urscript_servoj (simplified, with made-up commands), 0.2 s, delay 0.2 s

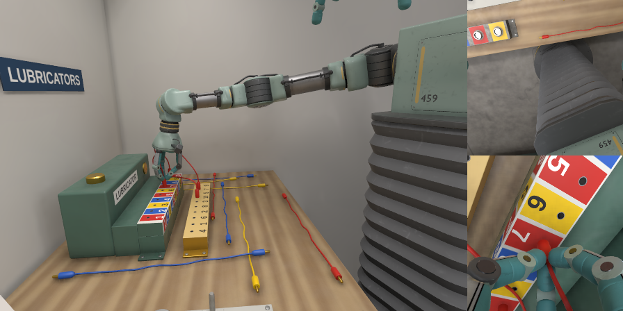R joints 75 43 -73 38 102 -91 41, 631 -520 120, 17 -6 -98, 92 -35 18, 3, tips 0 -8 145, 10 7 146, -7 6 146. L joints 129 8 -85 84 -97 129 -54, 380 -20 519, 0 0 -100, 0 -100 0, 142, tips 0 82 147, 71 -41 147, -71 -41 147. Torso joints 477. Base. Camera 761 344 384, -39 -89 -23, -91 41 -3
right: servoj([1.3154, 0.7542, -1.2677, 0.6624, 1.7833, -1.5816, 0.7239])
right: rq_move(249)
right: set_thumb([0.000, -0.008, 0.145])
right: set_index([0.010, 0.007, 0.146])
right: set_middle([-0.007, 0.006, 0.146])
left: servoj([2.2588, 0.1458, -1.4836, 1.4741, -1.7010, 2.2475, -0.9399])
left: rq_move(0)
left: set_thumb([0.000, 0.082, 0.147])
left: set_index([0.071, -0.041, 0.147])
left: set_middle([-0.071, -0.041, 0.147])
set_torso([0.477])
set_base([0.000, 0.000, 0.0000])

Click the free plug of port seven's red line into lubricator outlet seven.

right: servoj([1.3225, 0.7653, -1.2677, 0.6918, 1.7881, -1.6077, 0.7510])
right: rq_move(255)
right: set_thumb([0.000, -0.004, 0.144])
right: set_index([0.003, 0.001, 0.142])
right: set_middle([-0.001, 0.001, 0.143])
left: servoj([2.2616, 0.1478, -1.4791, 1.4805, -1.6993, 2.2483, -0.9335])
set_base([0.000, 0.000, 0.0005])
